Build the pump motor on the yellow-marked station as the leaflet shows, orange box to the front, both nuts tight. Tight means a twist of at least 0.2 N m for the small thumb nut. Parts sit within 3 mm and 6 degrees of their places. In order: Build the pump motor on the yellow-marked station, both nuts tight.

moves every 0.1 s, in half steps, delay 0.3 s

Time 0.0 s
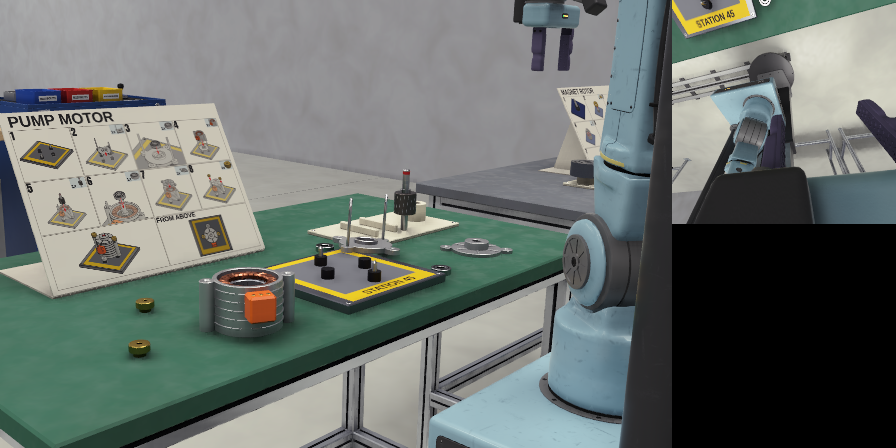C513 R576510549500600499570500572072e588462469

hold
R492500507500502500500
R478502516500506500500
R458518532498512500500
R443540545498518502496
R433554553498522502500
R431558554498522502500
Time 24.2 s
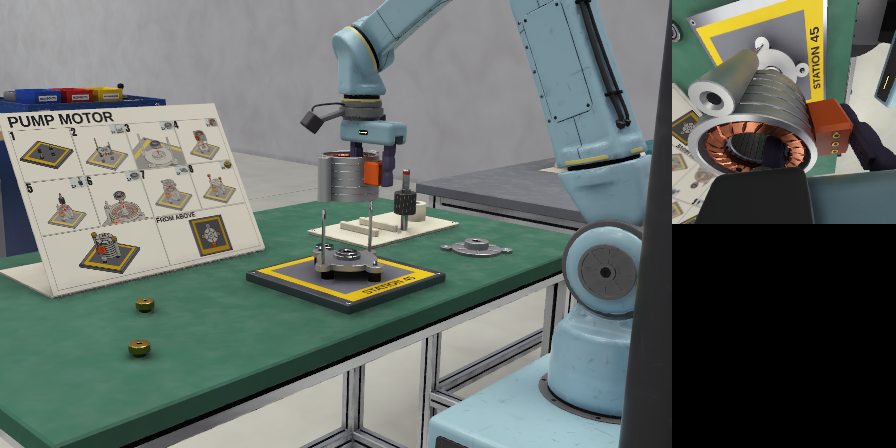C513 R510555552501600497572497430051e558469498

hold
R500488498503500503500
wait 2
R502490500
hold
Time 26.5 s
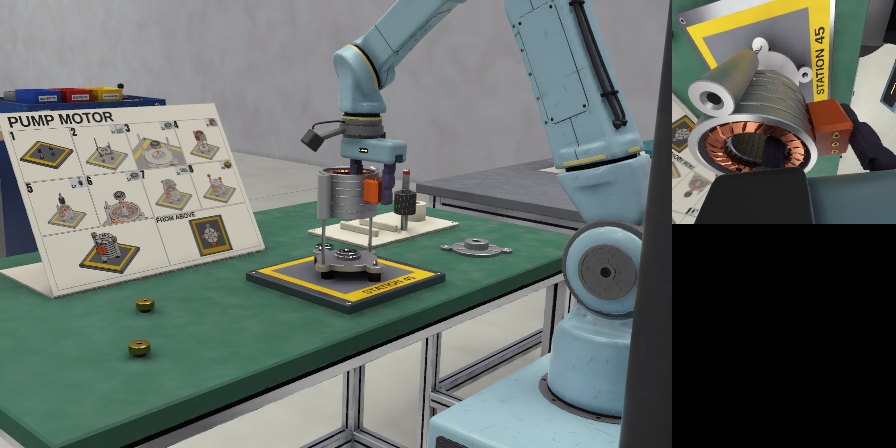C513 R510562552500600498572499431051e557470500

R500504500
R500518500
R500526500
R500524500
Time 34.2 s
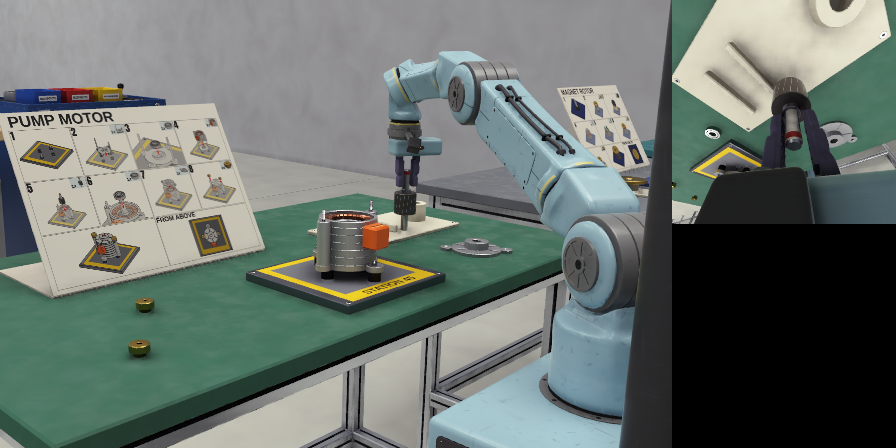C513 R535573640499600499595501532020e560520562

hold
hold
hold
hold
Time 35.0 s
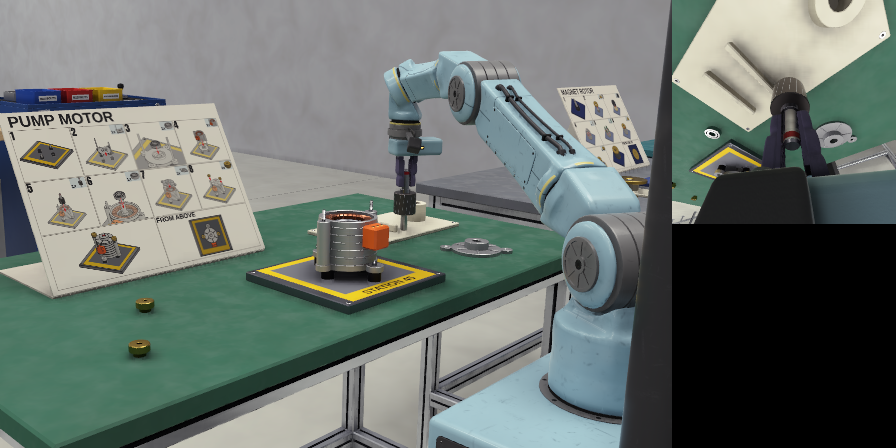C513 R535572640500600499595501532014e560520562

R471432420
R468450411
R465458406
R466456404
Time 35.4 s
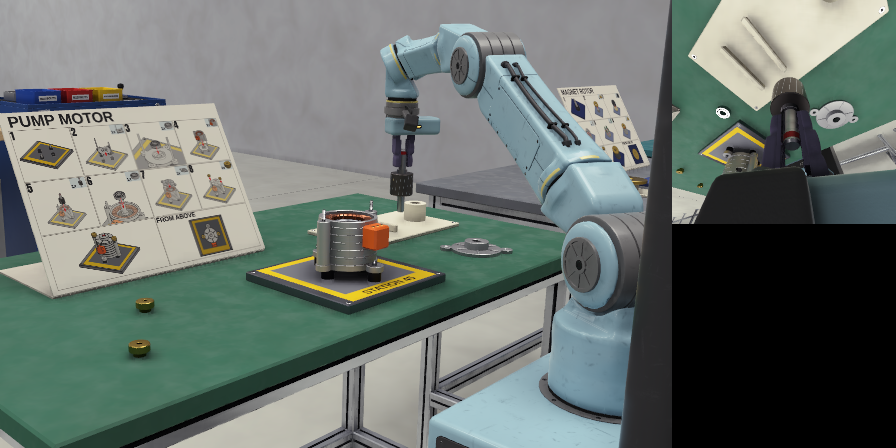C513 R532559630499600500595501532014e559508556

R467458407
R465460406
R465460406500500500500
R466458404
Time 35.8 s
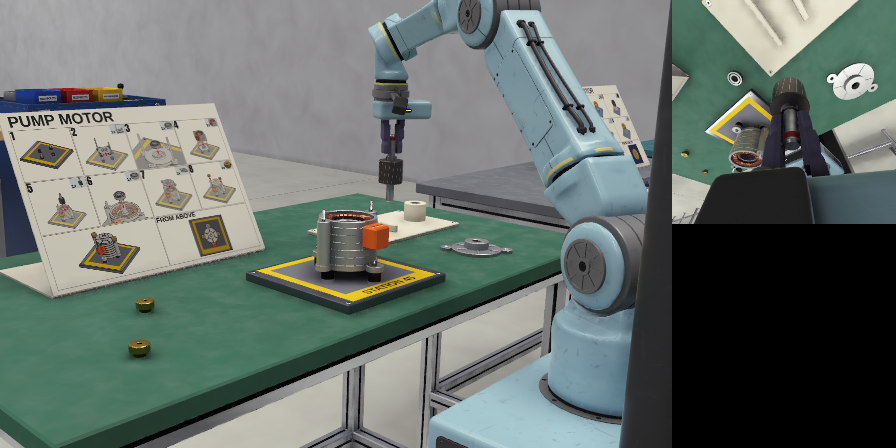C513 R524551610500600500595500532014e558490539

R466458404
R465460408
R467460409
R465460406
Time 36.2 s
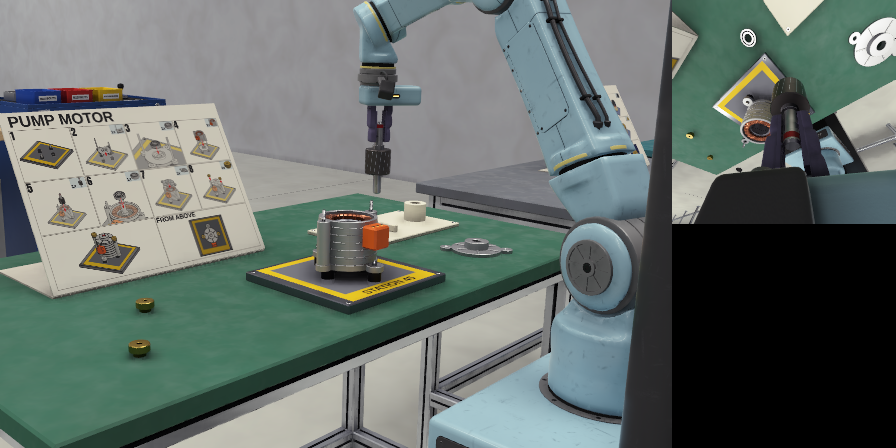C513 R517543589500600500595500532014e558478522

R465464406500500502500
R465478408
R472520430
R483562457
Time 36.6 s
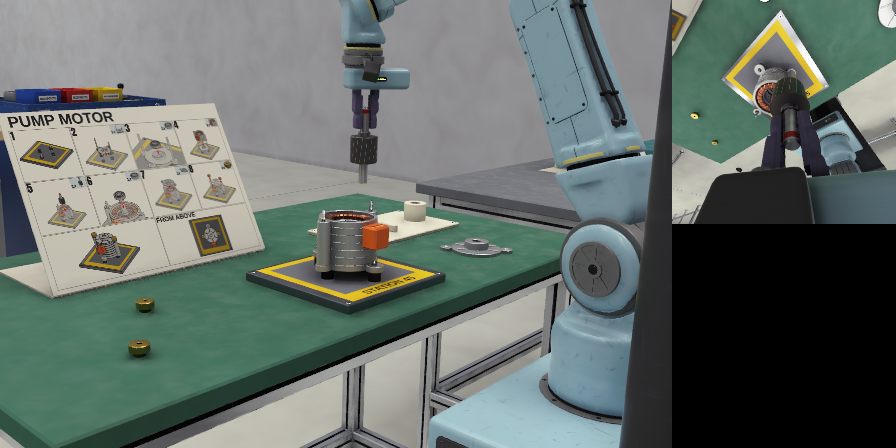C513 R509535569500600500595500532014e561471508

R493576484
R499568494
R500554500
R500542500
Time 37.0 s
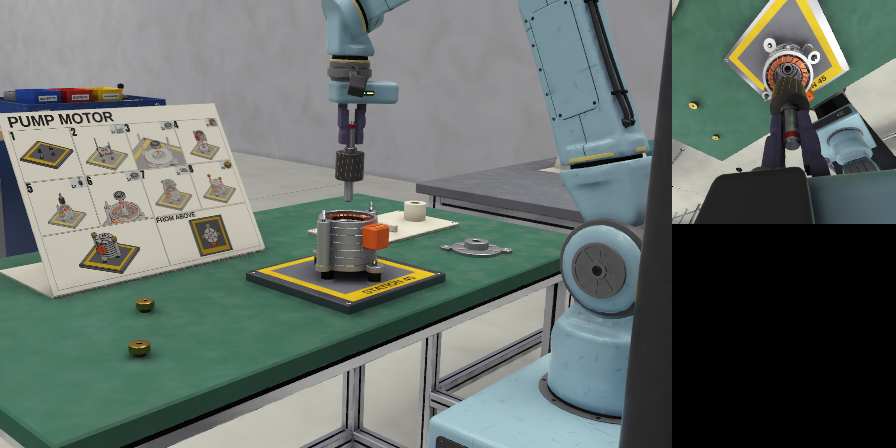C513 R504543555499600500595501532014e562469501

R500520498
hold
R502496500
hold
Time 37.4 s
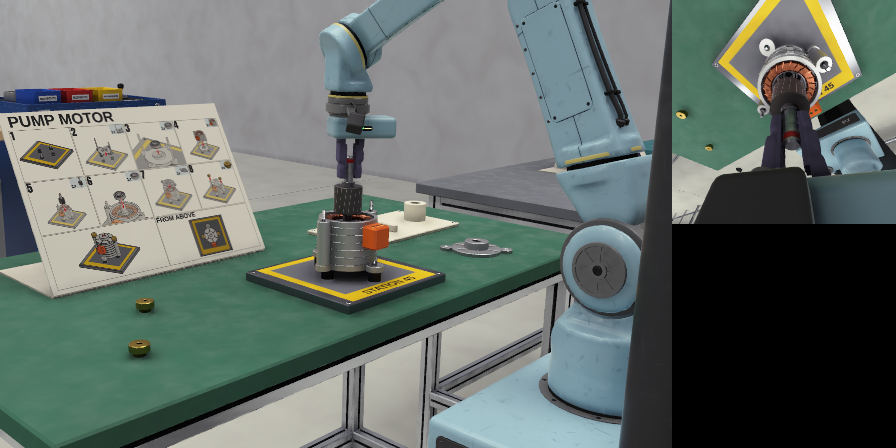C513 R504555555499600499595501532014e559470503

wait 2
R500498500
R500502500
R500506500500500498500
R500508498
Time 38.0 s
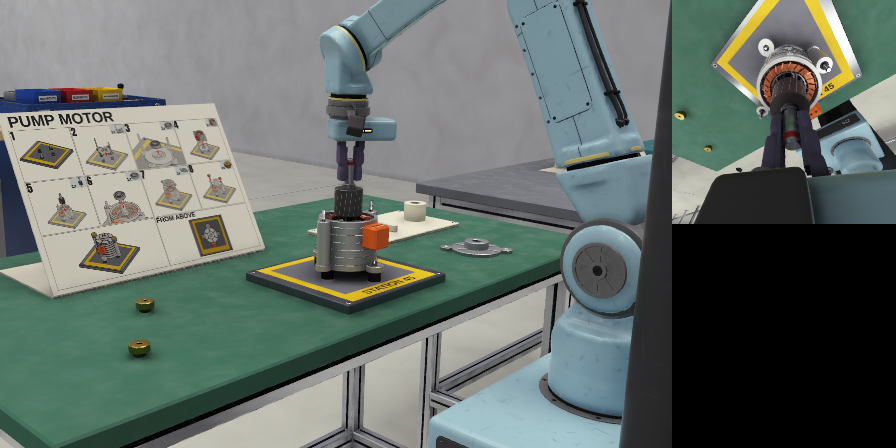C513 R504555555499600500595501532014e559470504

R500506498
R502506500
R502506500
R500508500
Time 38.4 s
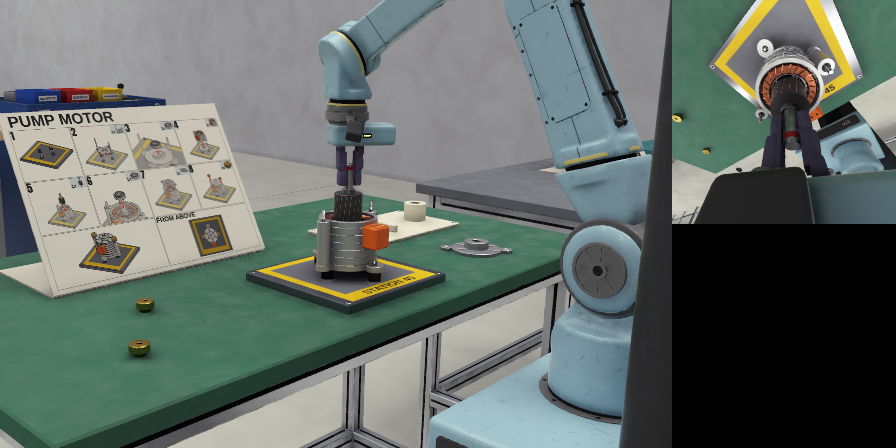C513 R504558555500600500595500532014e558471504

R500506500
R500508500
R500506498
R500506498
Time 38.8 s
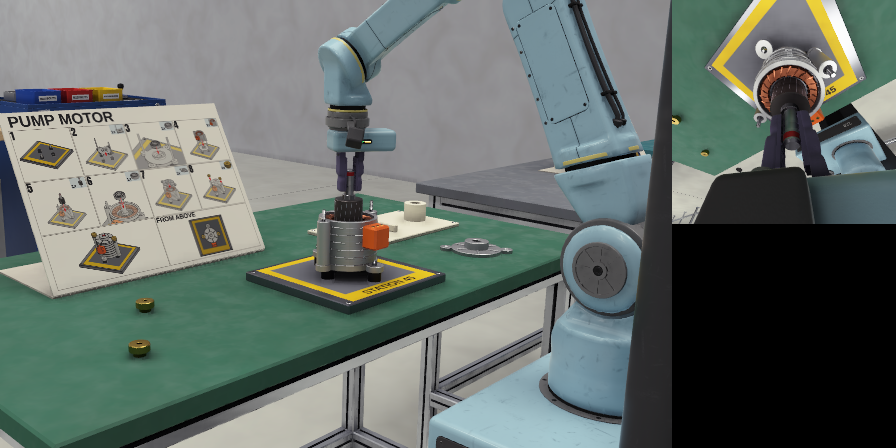C513 R504560555500600500595500532014e557471505

R500506500e502502509
R500508500
R502508500
R500506500
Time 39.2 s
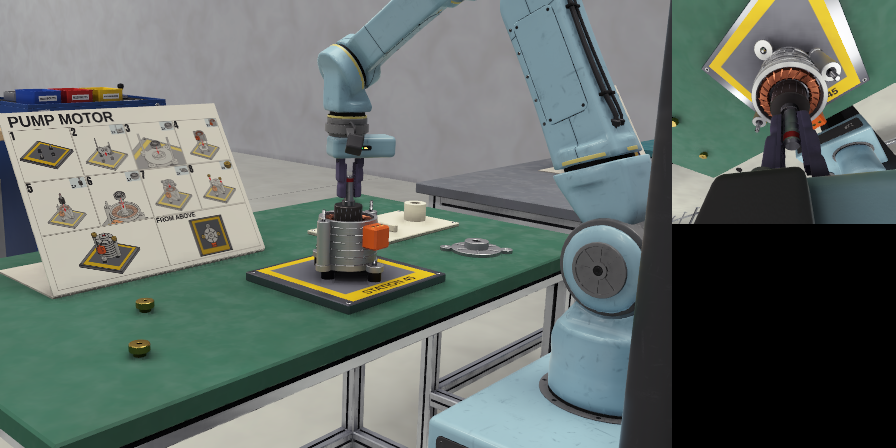C513 R504562555500600500595500532014e556472506

R500506500
R500506500
R502506498
R502508498
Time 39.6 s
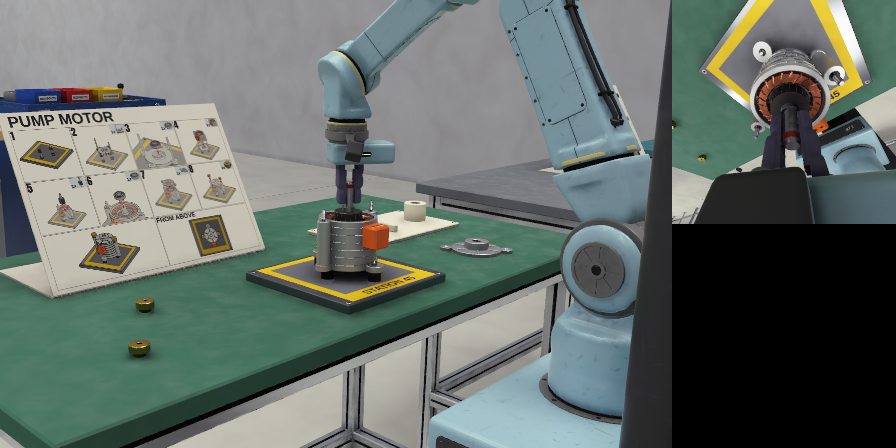C513 R504565555500600500595500532014e556472507

R500508500
R500506500
R500506500
R500506500
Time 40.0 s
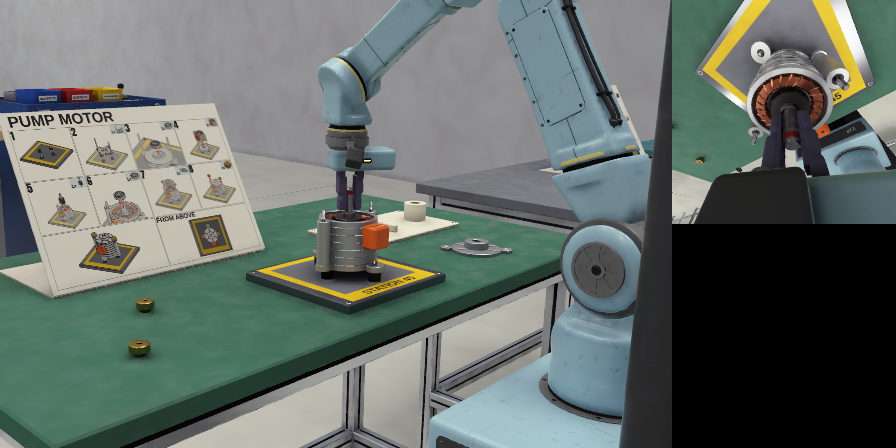C513 R504567555500600500595500532014e556473508

R500504500
hold
hold
R500502500500500500510
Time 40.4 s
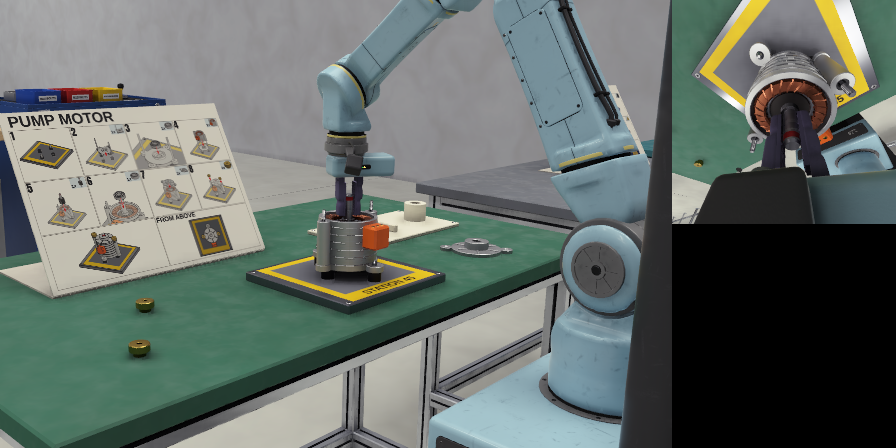C513 R504570555500600500595500532014e555474509

R500502500500500500507
hold
hold
hold
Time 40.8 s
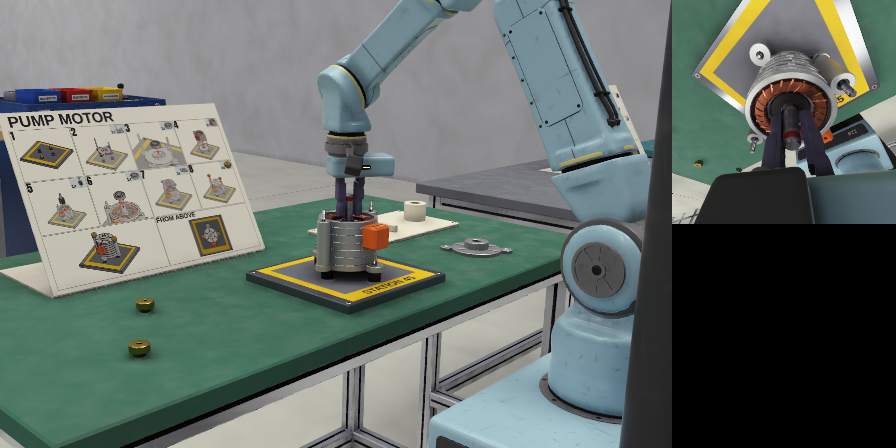C513 R504570555500600500595500532021e555474509

hold
R498480498
R496458501500500500504
R493448523
R487458548500500500506
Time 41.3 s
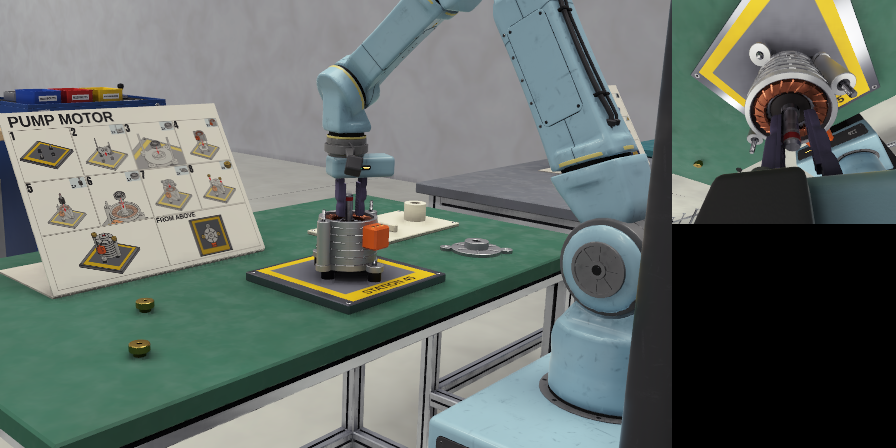C513 R504569555500600500595500532021e554474509

R483498570
R478536583500500500505
R476558589
R479562587500502500505
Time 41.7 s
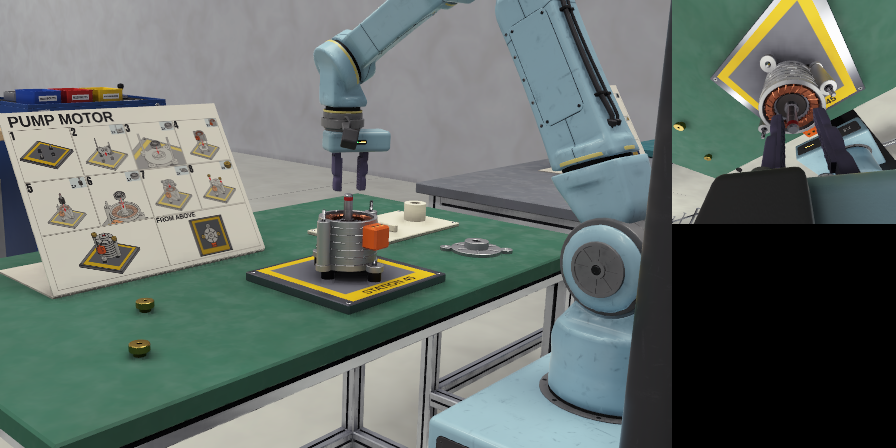C513 R502560560500600500595500532030e555473509

R479562587
R478562589502500500505
R480560584502500500500
R481560578
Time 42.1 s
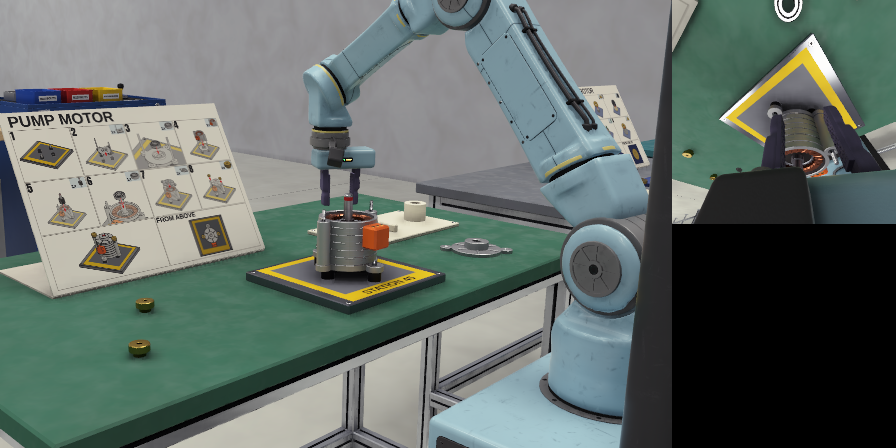C513 R497572581500600499595500531040e547484524

R485554560
R491540533
R495520513
hold
